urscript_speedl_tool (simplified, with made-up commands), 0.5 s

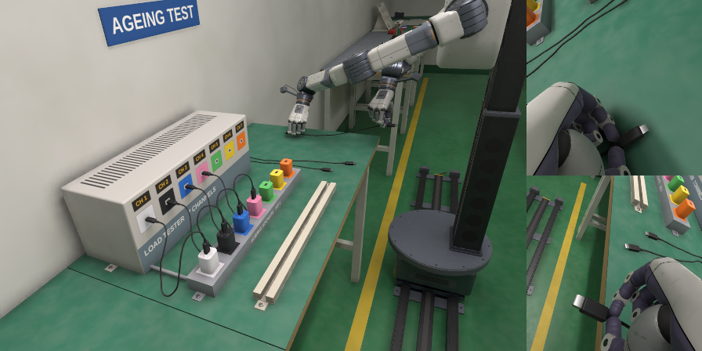R 429 531 1282, 9 99 -8, -67 0 -74, 0, tips 17 38 107, 20 51 109, 7 45 62, -10 43 56, -22 42 50. L 88 613 1446, -12 99 4, 36 0 93, 2, tips 17 -31 105, 19 -53 107, 7 -44 74, -10 -40 66, -21 -39 59. Base. Camera 608, -3 49 87, 100 7 0

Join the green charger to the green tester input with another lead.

right: speedl(in_tool([0.000, 0.000, 0.000, 0.00, 0.00, 0.00]), a=5)
right: rq_move(255)
right: set_thumb([0.000, 0.000, 0.000])
right: set_index([0.000, 0.000, 0.000])
right: set_middle([0.000, 0.000, 0.000])
right: set_ring([0.000, 0.000, 0.000])
right: set_little([0.000, 0.000, 0.000])
left: speedl(in_tool([0.000, 0.000, 0.000, 0.00, 0.00, 0.00]), a=5)
left: rq_move(255)
left: set_thumb([0.007, -0.047, -0.024])
left: set_index([0.008, 0.037, -0.028])
left: set_middle([0.000, 0.000, -0.009])
left: set_ring([0.000, 0.000, -0.010])
left: set_little([0.001, 0.000, -0.006])
set_base([0.000, 0.000, 0.000])
